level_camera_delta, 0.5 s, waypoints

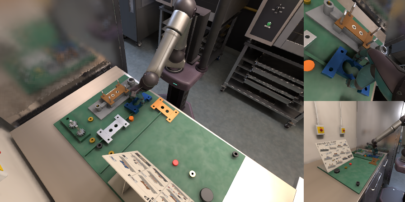R -64 777 591, 12 99 -12, -76 17 62, 57, tips 15 11 124, 23 82 125, 6 82 125, -10 40 66, -21 39 60. Base. Camera 817, 2 79 61, 100 -2 0

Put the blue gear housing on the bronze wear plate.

R499480500501500501481t503541489i499480497m500481495r500500497l501500497 B500500500
